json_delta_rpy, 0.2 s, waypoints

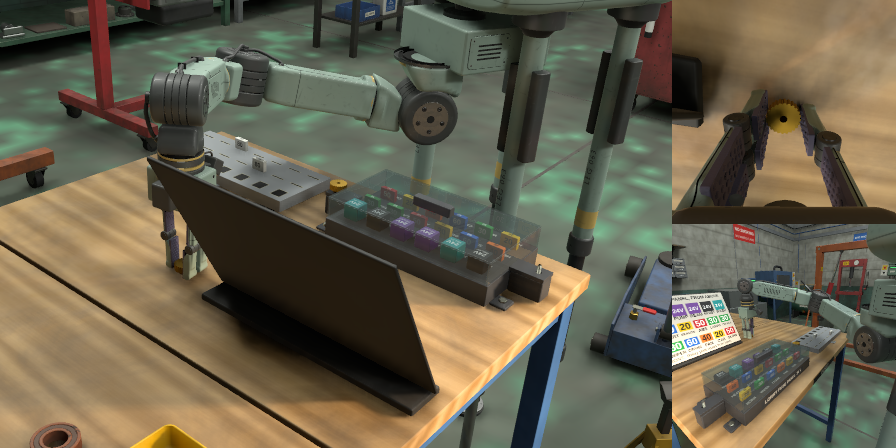R 778 197 883, 1 -1 -100, 53 -85 1, 28. Base. Camera 1104 1175 1487, -45 -76 -47, -87 49 5

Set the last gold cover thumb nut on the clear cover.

{"arm": {"position": {"x": -5.0, "y": 2.9, "z": 34.5}, "grip": 0.00}, "base": {"forward": -0.4, "left": 0.4, "turn_left": 0.0}}
